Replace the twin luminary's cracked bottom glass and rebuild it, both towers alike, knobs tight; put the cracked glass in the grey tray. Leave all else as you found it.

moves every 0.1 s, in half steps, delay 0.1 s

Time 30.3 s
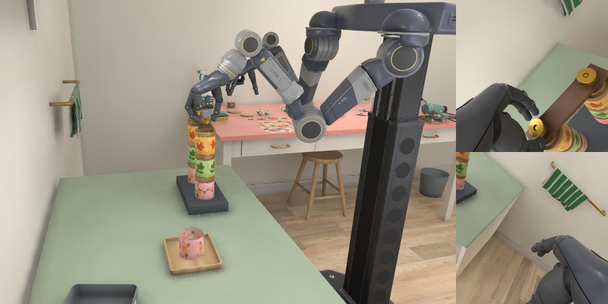C519 R518574659500600500404500472096t515488623i523606624m506606625r490540566l478539560e579588661 L485569527501600499600499493032t514477624i524430625m507430625r490459562l478460556e561573534

L503498497502610499500r500500502l500500502
L504500498502612499500r500500502
L504502498502608499500t501495500i500506500m500504500r500500502l501501502
L504502498502598499500i500509500
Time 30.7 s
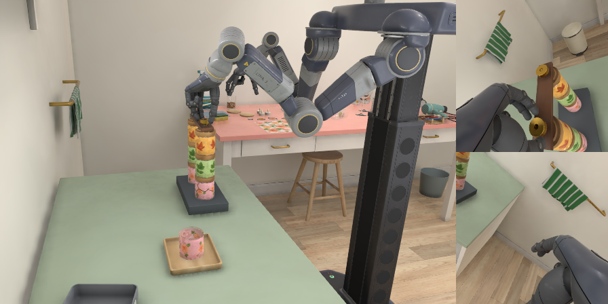C519 R518574659500600500404500472096t515488623i523606624m506606625r490540566l478539560e579588661 L485569527500600499561499421033t514477624i524429625m507429625r490460565l478460559e554565523

L504502498501588502500i500504500m500504500e467432457
L504500498501558502500t500501500i500502500m500504500
Li500499500m500504500
Lt499500500m499500500e499496492
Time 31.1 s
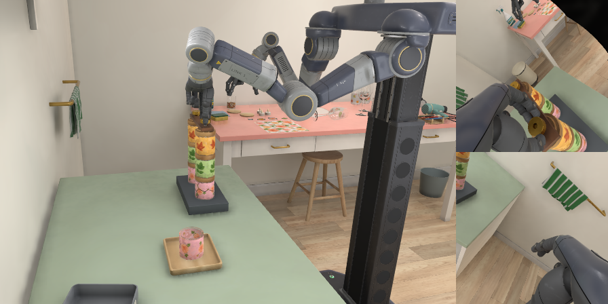C519 R518574659500600500404500472096t515488623i523606624m506606625r490540566l478539560e579588661 L485570527500600500503500400025t516474624i524434625m507434625r490460566l479461560e548552515

L504500498500500500500t500494499i499502499m500501499r500500499l500500499
L503500497t500490498i499505499m500503499r500500497l500500497
Ll501500497
L502498499500496500500t500491498m500504499r500500497
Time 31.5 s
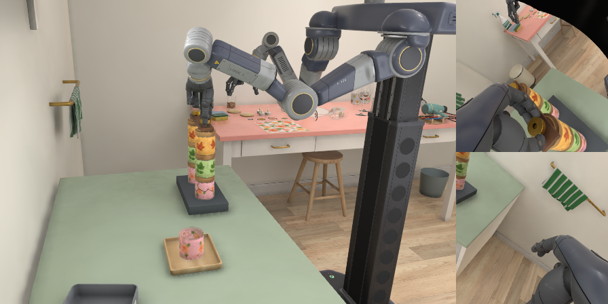C519 R518574659500600500404500472096t515488623i523606624m506606625r490540566l478539560e579588661 L485570527500600500501500400023t515473624i524435625m506435625r490460565l479461559e548552514

L502498499500462500500i499505499m500505498r500500497l501499497
L502500499500420500500t500491498r500500497
L502500499500398500500t501489497i499506498m499505498r500500497l500500498
L502500499500392500500t501488497m499506498r500500497l500500498
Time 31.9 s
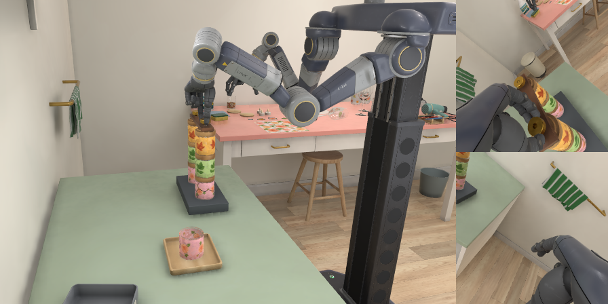C519 R518574659500600500404500472096t515488623i523606624m506606625r490540566l478539560e579588661 L485570527501600500531500405022t515473624i524436625m507435625r491460561l480460555e551559516

L502500499500392500500t501487497l500500498
L502498499500392500500r500499498l500499498
L502500499500392500500
L502500499500392500500e521522545
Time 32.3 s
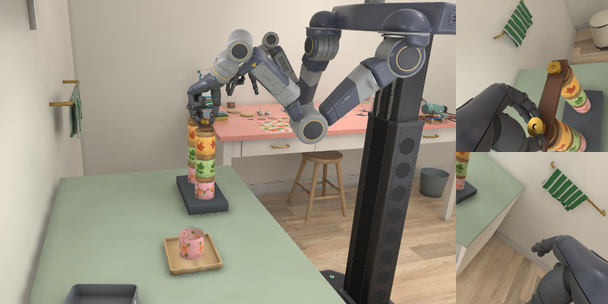C519 R518574659500600500404500472096t515488623i523606624m506606625r490540566l478539560e579588661 L485570527501600500591500458022t515473624i524436625m506436625r491460558l479460553e560572524

L502500499498392501500r499499499l500499499
L502500499497392499500
L502500499499392498500
L502500499500392500500t503487497r500499499l500499499
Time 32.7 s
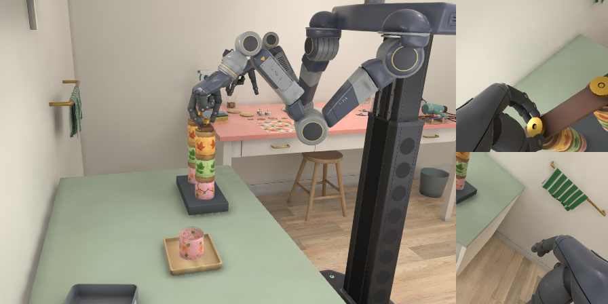C519 R518574659500600500404500472096t515488623i523606624m506606625r490540566l478539560e579588661 L485570527500600500593500538022t514473624i524436625m506436625r490459557l479459552e563575534

L502500499500392500500
L502500499499394498500t502489497i499504499m500505498
L502498499499424498500t501496499i500502499m500502499e472446538
L502498499499466498500t500501500i500499500m500499500r500501501l500501501
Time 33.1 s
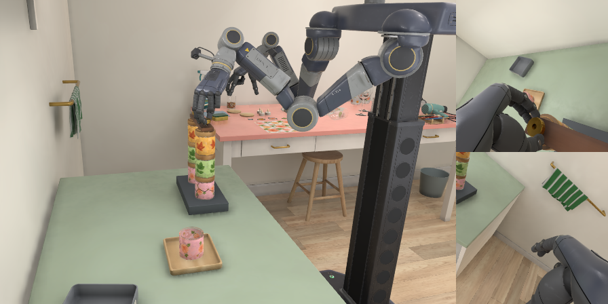C519 R518574659500600500404500472096t515488623i523606624m506606625r490540566l478539560e579588661 L485570527499600500536500593022t514473624i523436625m506436625r490458556l478458551e557566542

L503498501501524497500t500502500i500498500m500498500e511508515
L504496500501578497500t500503500i500496500m500497500
L506496498500604500500t500504500i500496500m500497500
L503496497500608500500t500502500
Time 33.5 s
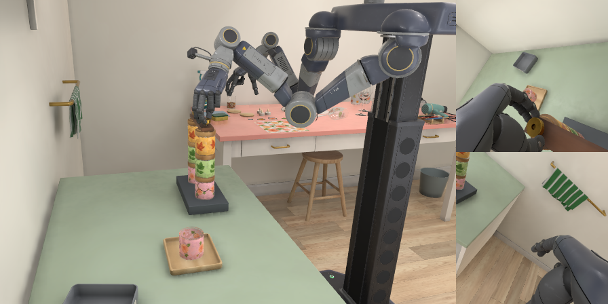C519 R518574659500600500404500472096t515488623i523606624m506606625r490540566l478539560e579588661 L485569527500600500548500588026t514475624i524434625m506433625r490459557l478459552e559567545

L503496497500610500500t501501500i500497500m500497500r500500502l501501503
L502498499500610500500r500501506
L502500499500610500500i500498500
L504498498502610499500i500499501r500500503l501502503
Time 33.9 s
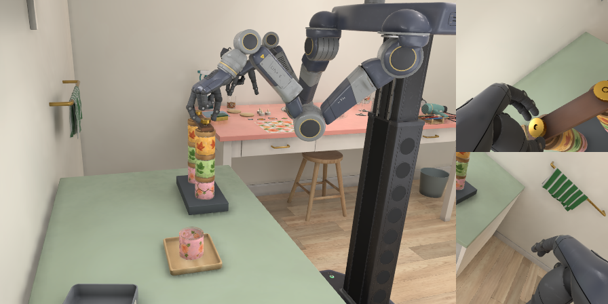C519 R518574659500600500404500472096t515488623i523606624m506606625r490540566l478539560e579588662 L485569527500600500597500523032t514477624i524430625m506429625r490460560l479460554e562574537

L504498498502610499500r500500502l501502503
L504498498503610501500t501498500i500501500m500502500r500500503l500500504
L504500498502610499500t501496500i500505500m500504500
L504502498502610499500t500496500m500504500
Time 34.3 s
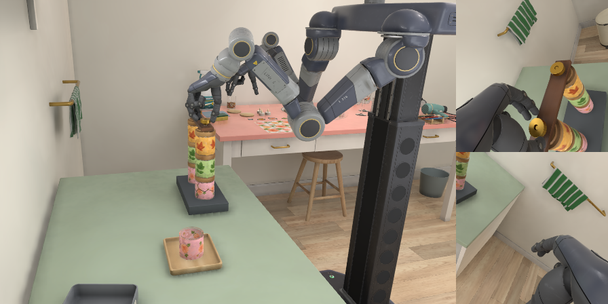C519 R518574659500600500404500472096t515488623i523606624m506606625r490540566l478539560e579588661 L485569527500600499583500444033t515477624i524429625m506429625r490460564l479462558e557569527

L504502498502604499500t500496500i500504500m500504500l500500501
L504502498502594499500t500501500i500505500m500504500
L502502499501558502500m500504500e481454465
L502500499501480502500t500497500i500501500m501500500
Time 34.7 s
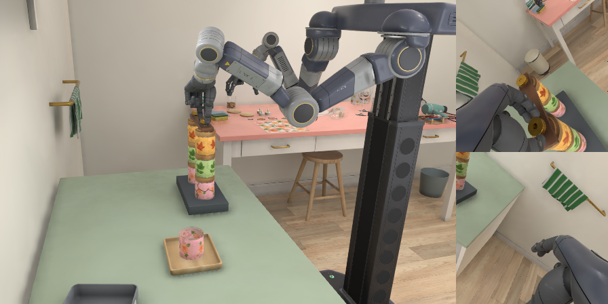C519 R518574659500600500404500472096t515488623i523606624m506606625r490540566l478539560e579588661 L485569527501600500519500402025t515475624i524435625m506435625r490460566l479461560e549556518

L503500497500416500500t500492499i499502499m500501499r500499499l500500499
L506500498500394500500t501487497i499504498m500503498r500500497l501500497
L504498500500392500500t502487497i499506498
L503498501500392500500t503489497r500500497l501499497
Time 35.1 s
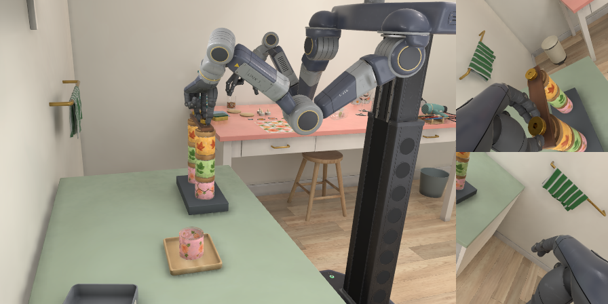C519 R518574659500600500404500472096t515488623i523606624m506606625r490540566l478539560e580588661 L485570526500600500558500419023t513473624i524435625m506436625r490460564l479461558e555565519

L503498501500392500500r500500497l501500497
L503498501500392500500t504489497r500500497l500500498
L503498501498392501500m500504499r500500497l500500498
L501498502498392501500
